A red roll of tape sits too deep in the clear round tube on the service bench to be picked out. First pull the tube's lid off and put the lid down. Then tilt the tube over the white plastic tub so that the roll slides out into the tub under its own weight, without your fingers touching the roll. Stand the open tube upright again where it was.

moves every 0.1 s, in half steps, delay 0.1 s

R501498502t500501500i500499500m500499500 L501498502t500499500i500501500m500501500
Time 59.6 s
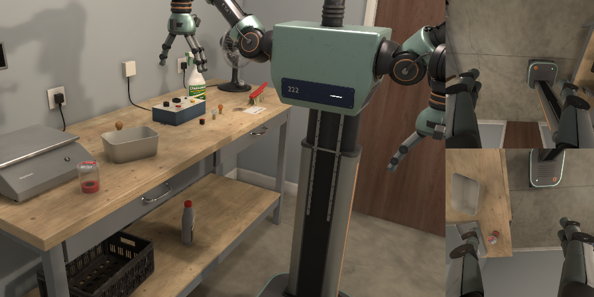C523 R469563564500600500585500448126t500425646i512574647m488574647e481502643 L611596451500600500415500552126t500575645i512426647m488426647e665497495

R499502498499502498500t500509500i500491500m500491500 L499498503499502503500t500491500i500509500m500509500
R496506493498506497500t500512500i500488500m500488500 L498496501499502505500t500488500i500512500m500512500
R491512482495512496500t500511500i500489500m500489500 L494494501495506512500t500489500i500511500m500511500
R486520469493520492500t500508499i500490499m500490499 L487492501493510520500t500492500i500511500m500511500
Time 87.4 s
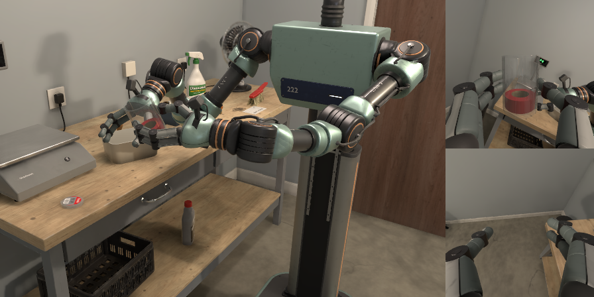C523 R439593493459555428415506553090t500446646i512553647m488554646e479617592 L462570455406494533533465588050t500535645i512467646m488468646e573585492

R558404472493502497500
R559402474493502497500
R560404471493500497500
R560408464495500496500
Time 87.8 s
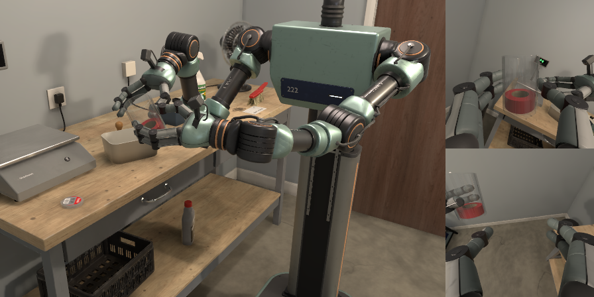C523 R451573486459553426416511553090t500446646i512553647m488554646e487614567 L462570455406494533533465588050t500535645i512467646m488468646e573585492

R558416456495502496500
R555432444497502495500
R548450436498502497500
R536468444
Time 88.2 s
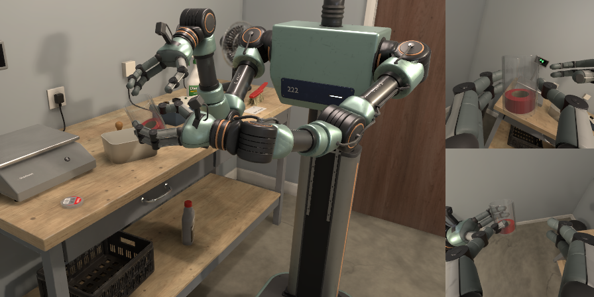C523 R463557474461552424417515554090t500446646i512553647m488554646e505600540 L463570454406494533533465588050t500535645i512467646m488468646e573585492

R524482458499500498500
R512492477
hold
R501498502
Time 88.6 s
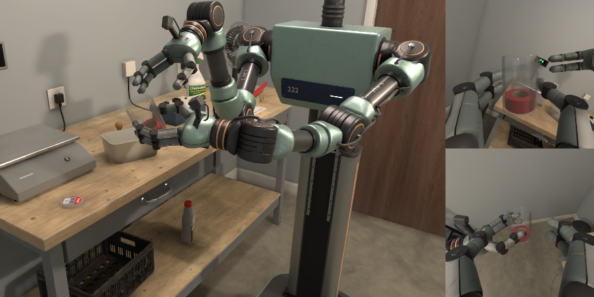C523 R467555468461553424417516554090t500446646i512553647m488554646e510596536 L463570454406494533533465588050t500535645i512467646m488468646e573585492

hold
hold
hold
hold
hold
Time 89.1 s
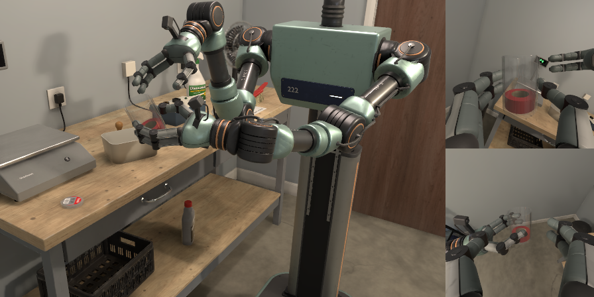C523 R467555468461553424417516554090t500446646i512553647m488554646e510596536 L463570454406494533533465588050t500535645i512467646m488468646e573585492

hold
R502500503
hold
R501498502
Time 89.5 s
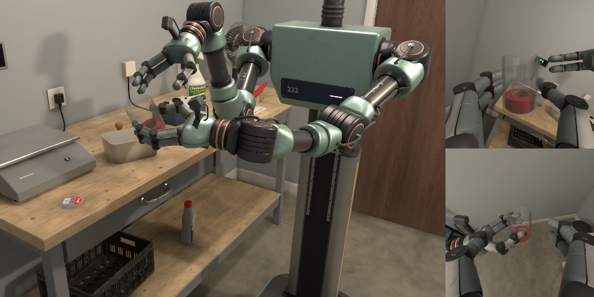C523 R466555468461552424417516554090t500446646i512553647m488554646e510597536 L463570455406494533533465588050t500535645i512467646m488468646e573585492

hold
R499500498t500504500i500495500m500494500
R498506492501500502500
R494516478502500503500t500504500i500495500m500494500
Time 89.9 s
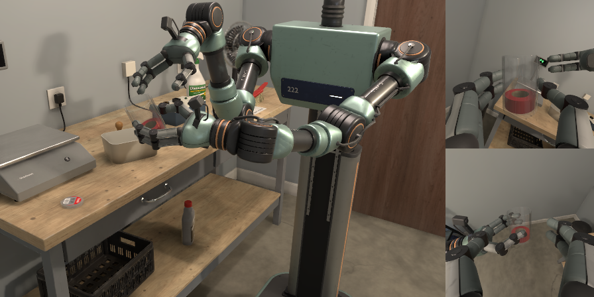C523 R466556467461553424417516554084t500448646i512550647m488550646e510597536 L463570455406494533533465588050t500535645i512467646m488468646e573585492

R488526465504500502500i500495500m500494500
R484532458504498502500t500502500i500495500m500494500
R484530461502498503500t500502500i500495500m500494500
R487524470t500503500i500495500m500495500
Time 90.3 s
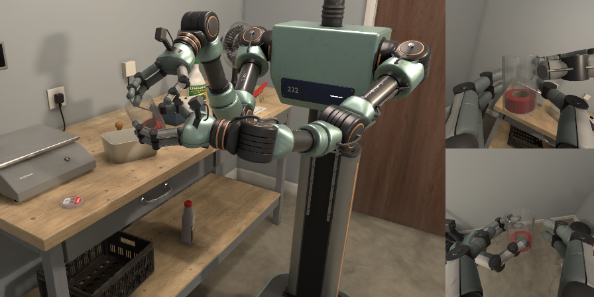C523 R463561459461554425416513553077t500451646i512545647m488544646e510597537 L463570454406494533533465588050t500535645i512467646m488468646e573585492

R491516482t500504500i500495500m500495500
R497508490t500504500i500495500m500495500
Rt500504500i500495500m500495500
R501498502t500504500i500495500m500495500
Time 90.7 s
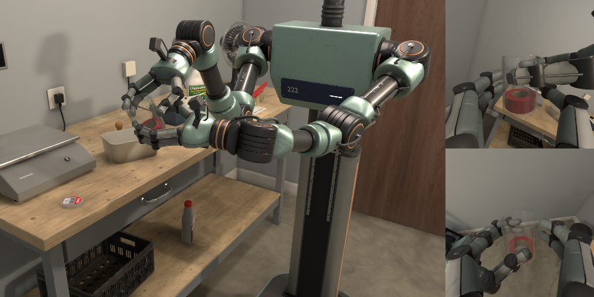C523 R461565455460553425416512553066t500455646i512539647m488538646e510598537 L463570454406494533533465588050t500535645i512467646m488468646e573585492

R501498502t500505500i500495500m500500501
Rt500505500i500495500m500501500
Rt500505500i500499500m500501500
Rt500505500
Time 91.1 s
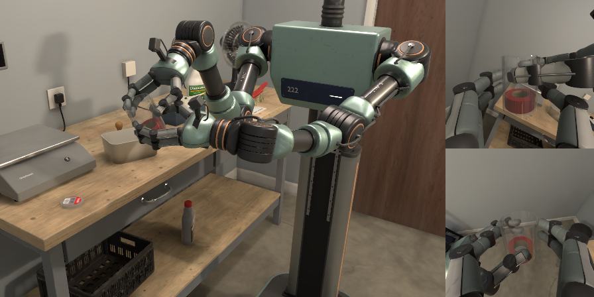C523 R461565455460553425416512553059t500461646i512536647m488538647e510598538 L463570454406494533533465588050t500535645i512467646m488468646e573585492

Rt500505500
Rt500502500i500497500m500498500
Rt500505499i500493499m500495499
Rt500509498i500489498m500491499
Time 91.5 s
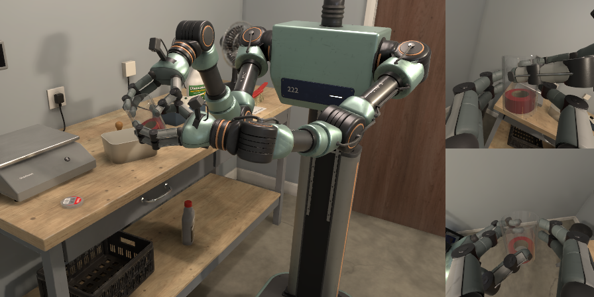C523 R461565455460553425416512553057t500463646i512537647m488538647e510598538 L463570454406494533533465588050t500535645i512467646m488468646e573585492

Rt500510498m500491499
Rt500511498i500489498m500491499
Ri500489499
hold
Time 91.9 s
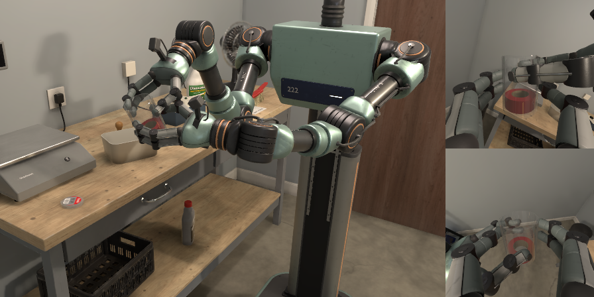C523 R461565455460553425416512553055t500463645i512535646m488536646e510598538 L463570454406493533533465588050t500535645i512467646m488468646e573585492

Rt500511498
hold
Lt500483496i500513497m500513497
Lt500499500i500501500m500501500
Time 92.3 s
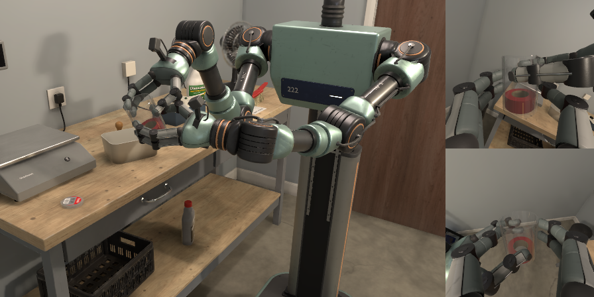C523 R461565455460553425416512553055t500463645i512535647m488536646e510598538 L463570454406494533533465588051t500535645i512467646m488468646e573585492

L502498503500498500500t500501500i500499500m500499500
Lt500502500i500498500m500498500
Lt500503500i500497500m500497500
Lt500507500i500492500m500491500
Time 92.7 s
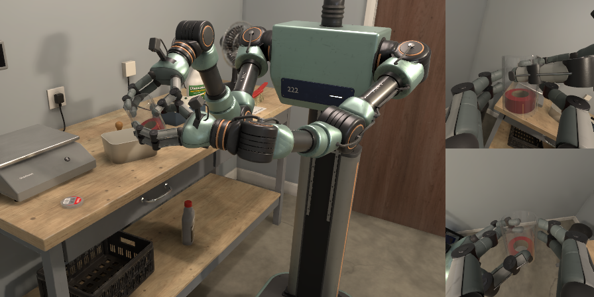C523 R461565455460553425416512553054t500464645i512535647m488536646e510598538 L463570454405493532532465588057t500539645i512464646m488465646e573586492

Lt500517500i500483500m500483500
Lt500514500i500485500
L508498502t500508500
L514498501
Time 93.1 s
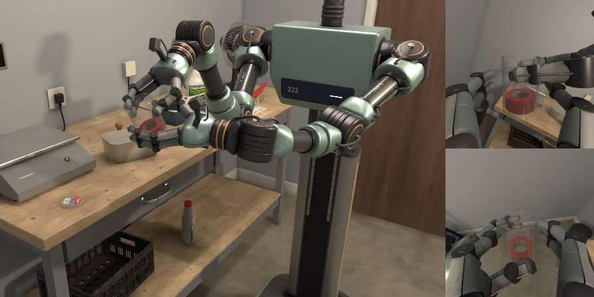C523 R461565455460553425416512553054t500464645i512534647m488535646e510598538 L463570454405494532532465588087t500553645i512449647m488449647e573586492

R498498504 L526502496
R488498507 L540502493
R474504515497500502500 L551506488
R459514525493498504500 L559506486
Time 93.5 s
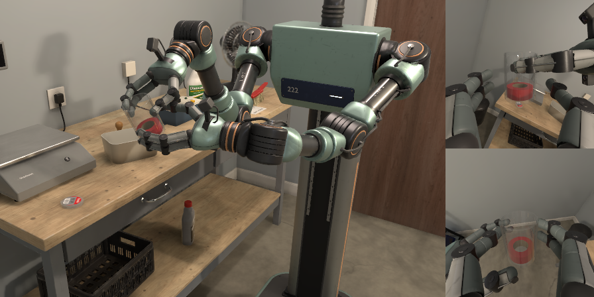C523 R459565456460553425416512553054t500464645i512534647m488535646e508598538 L468571453405494532532465588088t500553645i512448647m488448646e576590493

R448530533486496508500 L556506485
R439546539478494511500 L551506488
R438558541473492514500 L538504494
R438564541472492516500 L526500496
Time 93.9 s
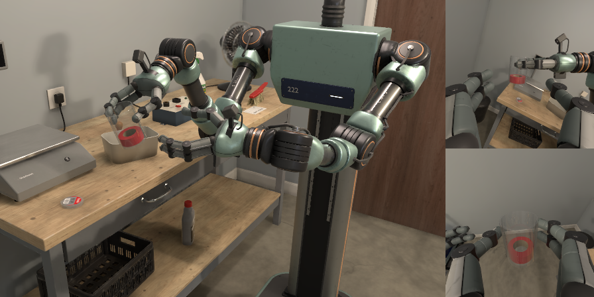C523 R446574463460539417413513548054t500464645i512534647m488535646e495611557 L480573449405494532532465588088t500553645i512448647m488448646e583598492

R443564541471492517500 L513498499
R447560541472492516500
R453556542474492515500
R456556547473492514500
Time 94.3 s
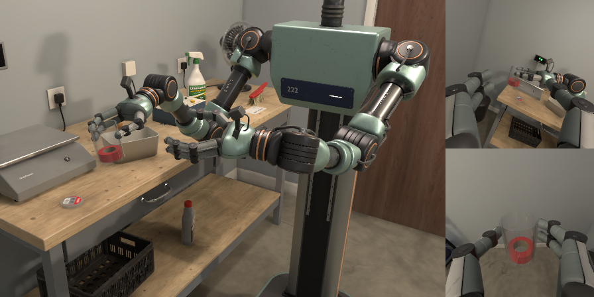C523 R434587472462518409409511540054t500464645i512534647m488535646e487620584 L481573449405494532532465588088t500553645i512448647m488448646e584598491

R463552555472494512500
R468548563472496512500 L504498502
R474538562477500512500
R482526552482504509500
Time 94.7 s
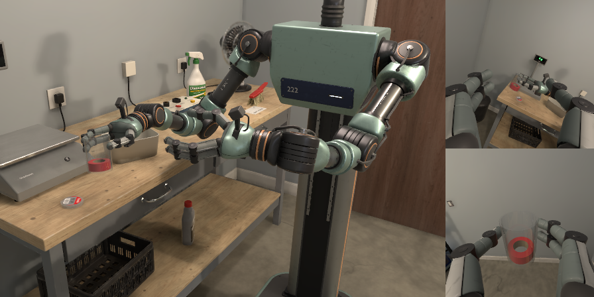C523 R426597484464498407407511535054t500464645i512534647m488535646e483620606 L481573449406494532532465588088t500553645i512448647m488448646e584598491

R489520544484506505500
R492516537487506505500
R489518544487508505500
R479524566484516505500
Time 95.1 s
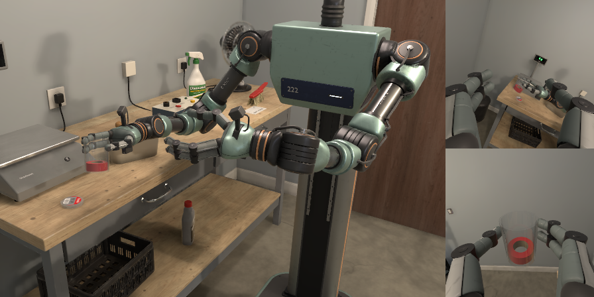C523 R423602493460487409408511538054t500464645i512534647m488535646e484620616 L482573449405494532532465588088t500553645i512448647m488448646e584598491

R474530585481524504500
R476528589483528503500
R478524581488530500500
R478520581490534499500
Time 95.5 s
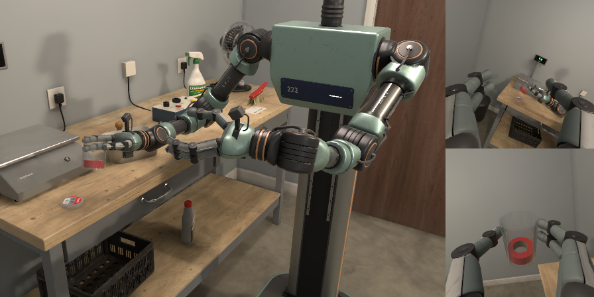C523 R416608511444477420417515554054t500464645i512534647m488535646e487618628 L481573449406494532532465588088t500553645i512448647m488448646e584598491

R479518582491538496500
R481518586493540492500
R486514583495538491500
R488508582495538491500
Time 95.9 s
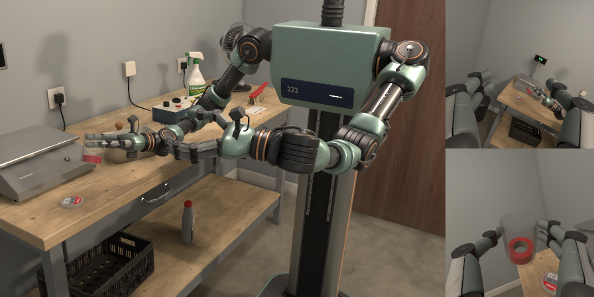C523 R411613529424476440435521573054t500464645i512534647m488535646e490616636 L481573449405494532532465588088t500553645i512448647m488448646e584598491

R490502578495538491500
R493502579494540490500
R494500576495538487500
R496498575495538487500
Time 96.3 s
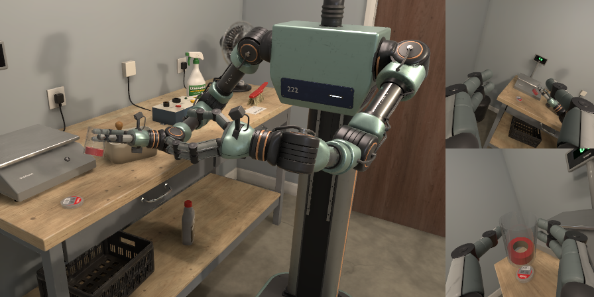C523 R409614546409482464460528587054t500464645i512534647m488535646e491614641 L481573449406494532532465588088t500553645i512448647m488448646e584598491

R496496575496538489500
R496496575496540489500
R496494572496538489500
R494492569496538489500
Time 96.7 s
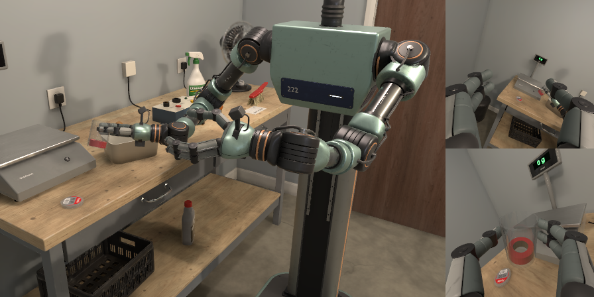C523 R407614563401490491488533594054t500464645i512534647m488535646e489611643 L481573449405494532532465588088t500553645i512448647m488448646e584598491

R494492569496538489500
R494492569496538489500
R496492568496538489500
R498492567496540489500
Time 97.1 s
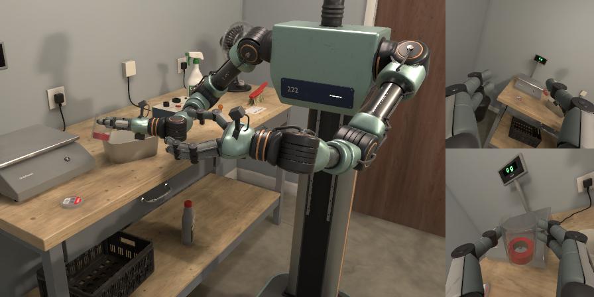C523 R405614578402499518516535592054t500464645i512534647m488535646e484606644 L481573449405494532532465588088t500553645i512448647m488448646e584598491

R499494566497540490500
R500496563497538490500
R501498560497536490500
R502498550498530492500
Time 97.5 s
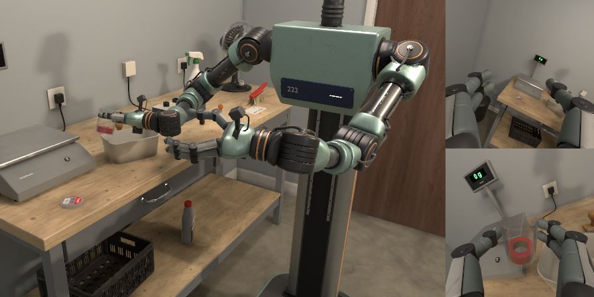C523 R405614591410506544543535583054t500464645i512534647m488535646e478602642 L481573449405494532532465588088t500553645i512448647m488448646e584598491

R503498540499524494500
R503498524500514496500
R504498511
hold
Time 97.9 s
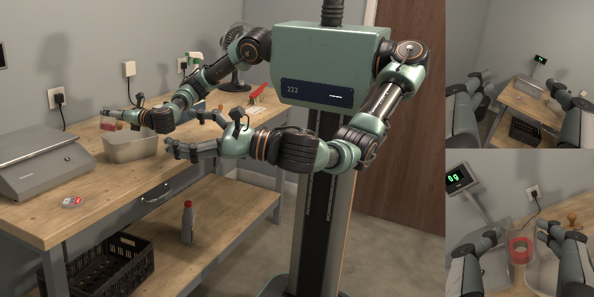C523 R405614597416510554554534577054t500464645i512534647m488535646e476600642 L481573449405494532532465588088t500553645i512448647m488448646e584598491

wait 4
R503496501
hold
hold
R504496502497500502500
R505498504492500507500t500508499i500493499m500495500
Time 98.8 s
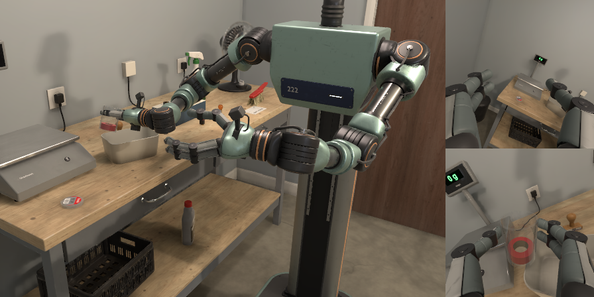C523 R405614597416510554554534577054t500464645i512534647m488535646e475600642 L481573449405494532532465588088t500553645i512448647m488448646e584598491

R505500504487500513500t500506499i500494499m500496500
R508502505481500518500t500505500i500495499m500497500
R509504507476500522500t500504500i500496499m500497500
R509504507473500525500m500498500
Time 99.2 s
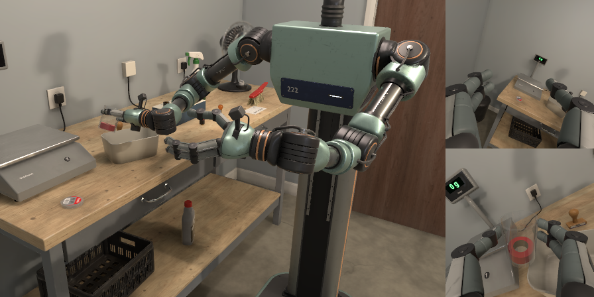C523 R406615598415507553549548573055t500463646i512535647m488536647e477600643 L481573449405494532532465588088t500553645i512448647m488448646e584598491

R509504507471500526500t500504500
R509504507470500527500i500497500m500499500
R507502508471500529500
R506502506472500528500t500503500
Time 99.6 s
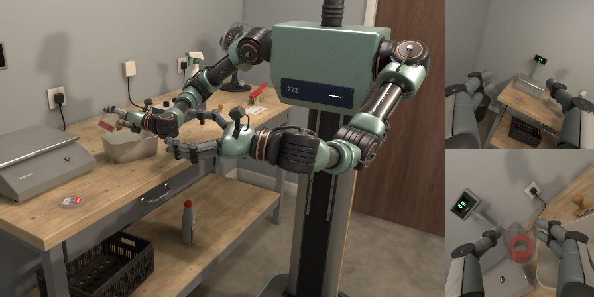C523 R407616599414502552538571560056t500463646i512535647m488536647e480603644 L481573449405494532532465588088t500553645i512448647m488448646e584598491

R508502505471500526500t500503499
R508502505470500527500
R508502505470500527500
R506502506471500526500
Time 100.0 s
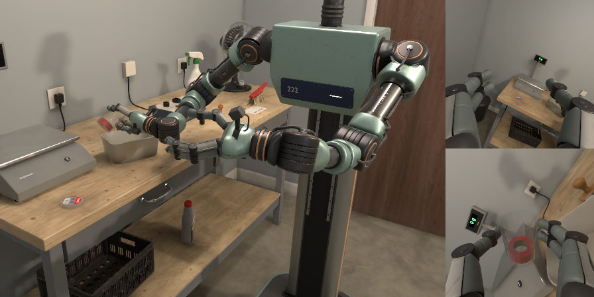C523 R408617600415496552522588543056t500462646i512535647m488537647e483606644 L481573449405494532532465588088t500553645i512448647m488448646e584598491

R506502506472500528500
R505500504472502528500
R507500503470502527500
R505500501471500526500
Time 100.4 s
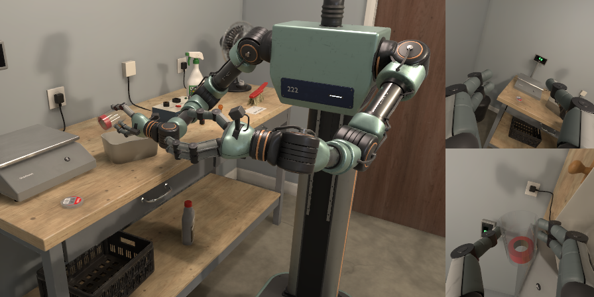C523 R408618601417490554503597523056t500462646i512535647m488537647e487610642 L481573449405494532532465588088t500553645i512448647m488448646e584598491

R507500503472500528500
R505500504472500528500
R504500502471500526500
R504500502473500525500
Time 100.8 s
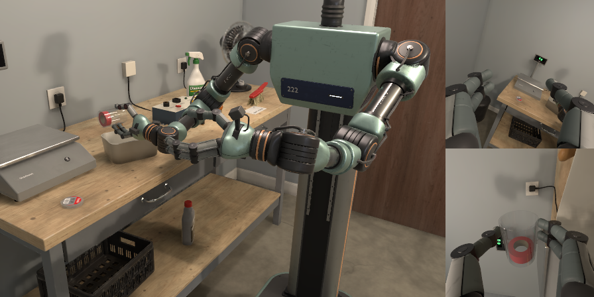C523 R409618601419486556486599505056t500462646i512535647m488537647e488613640 L481573449405494532532465588088t500553645i512448647m488448646e584598491

R505500501473500525500
R504502502475500524500
R504502502477500523500
R505502504476500522500
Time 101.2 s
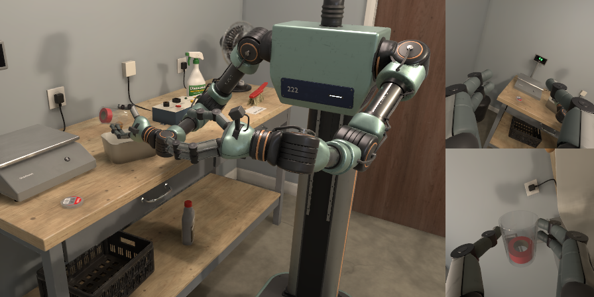C523 R409619601422482560466593484056t500462646i512535647m488537647e490616636 L481573449405494532532465588088t500553645i512448647m488448646e584598491

R504500502476498522500
R504500502477500523500
R507502503477500523500
R507502503477500523500
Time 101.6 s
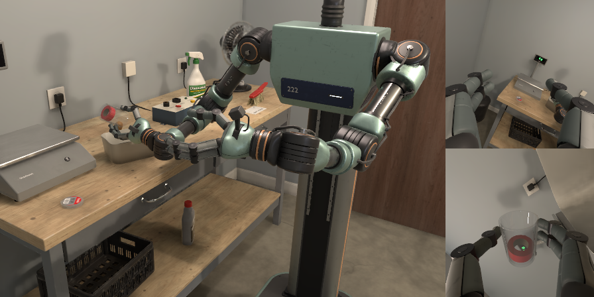C523 R409620602425480563452582468056t500462646i512535647m488537647e491618634 L481573449405494532532465588088t500553645i512448647m488448646e584598491

R505500504476500522500
R505500504477500520500
R505500501483500515500
R505500501490500511500
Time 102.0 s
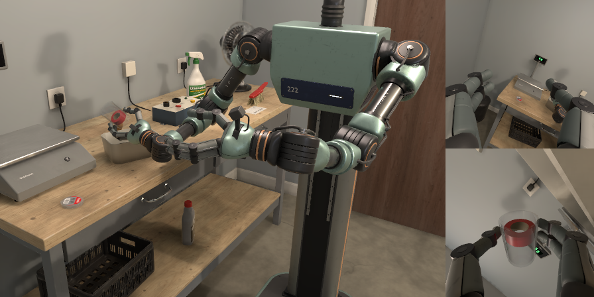C523 R410620602428480566440567456056t500462646i512535647m488537647e491619632 L481573449405494532532465588088t500553645i512448647m488448646e584598491

hold
hold
hold
hold
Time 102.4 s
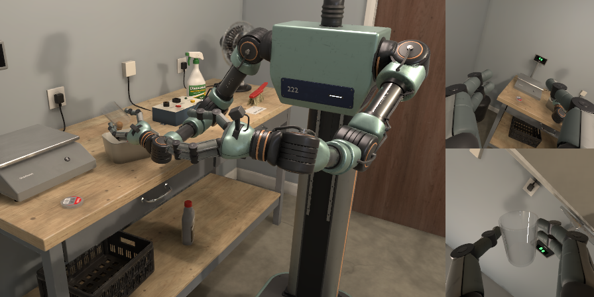C523 R410621603429479567438564454056t500462646i512535647m488537647e492619631 L481573449405494532532465588088t500553645i512448647m488448646e584598491

hold
hold
hold
hold
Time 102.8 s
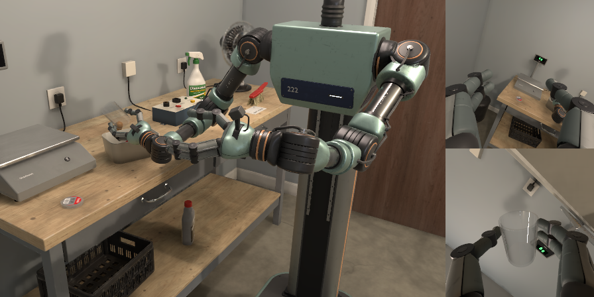C523 R410621603429479567438564454056t500462646i512535647m488537647e492619631 L481573449405494532532465588088t500553645i512448647m488448646e584598491

R502494496505498497500t500504499i500495499m500497499
R500492488513496495500t500506499i500494499m500496499
R500488477524492490500
R500484465536490486500
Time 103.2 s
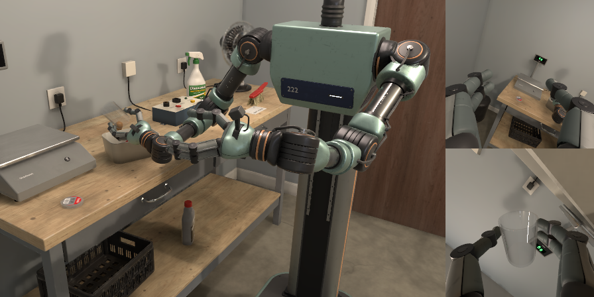C523 R410620601427477564441568457056t500462645i512535646m488536646e492620631 L481573449405494532532465588088t500553645i512448647m488448646e584598491

R499484456546488480500
R498486450554486477500
R497490448557484478500
R496494451555484479500
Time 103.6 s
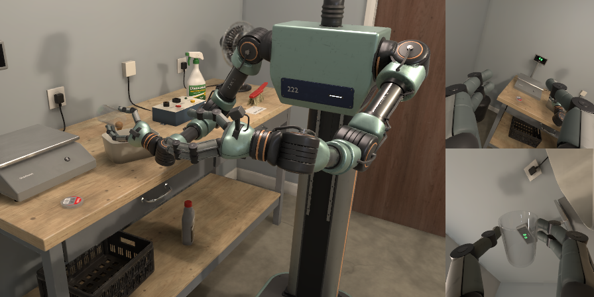C523 R409617590417469547456588480055t500462645i512535646m488536646e496621631 L481573449405494532532465588088t500553645i512448647m488448646e584598491

R496500454556484481500
R493506453558486480500
R493510453559486481500
R493512453557484482500
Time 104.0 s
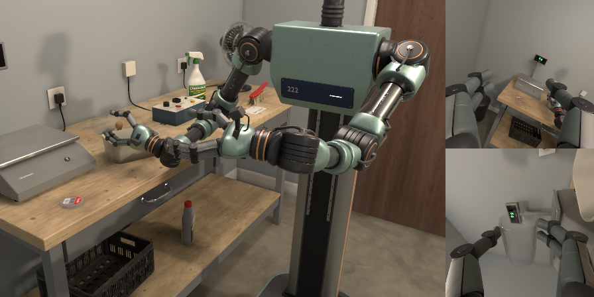C523 R407618579409468525471595514055t500462645i512535646m488536646e498621634 L481573449405494532532465588088t500553645i512448647m488448646e584598491

R493514453560484483500
R493516453560486483500
R494518455558486484500
R495518452559484486500
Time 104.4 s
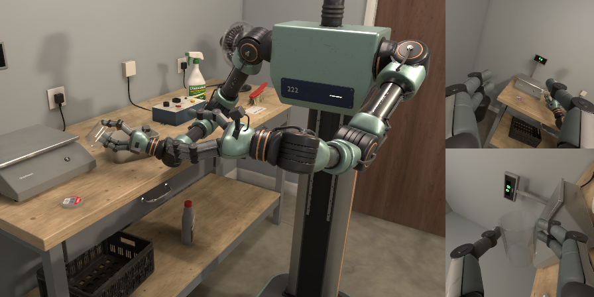C523 R405622569403474502479583551055t500462645i512535646m488536646e497620637 L481573449405494532532465588088t500553645i512448647m488448646e584598491

R494518450557484487500
R494520450558484489500
R494520450558482489500
R495522452557482490500
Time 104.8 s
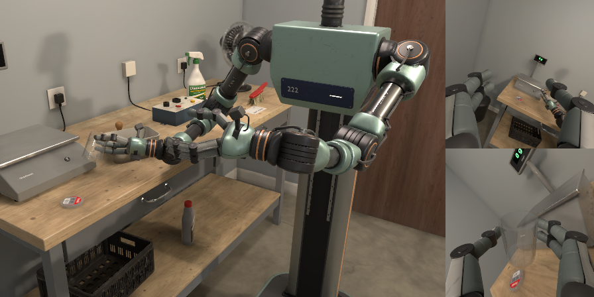C523 R403627557402487482478557579055t500462645i512535646m488536646e495618637 L481573449405494532532465588088t500553645i512448647m488448646e584598491

R496522454555482491500
R495524456554482493500
R494524459550482494500
R495524464546484496500
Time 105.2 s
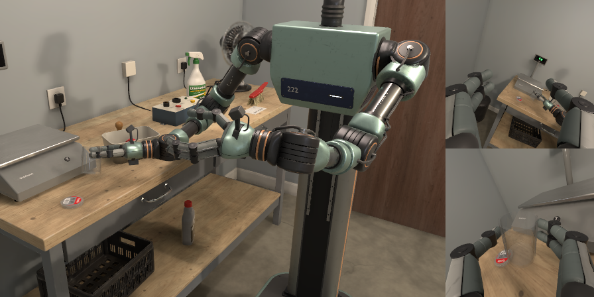C523 R401633547405503468469524592055t500462645i512535646m488536646e492617636 L481573449405494532532465588088t500553645i512448647m488448646e584598491

R498524473536486497500
R500524481524490497500
R501524490513494499500
R502524496507498500500
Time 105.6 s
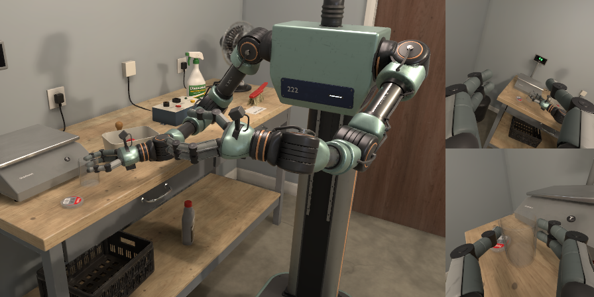C523 R400639541409514462462503592055t500462645i512535646m488536646e492618633 L481573449405494532532465588088t500553645i512448647m488448646e584598491

R503522501
R503516501
R503510501
R503504501
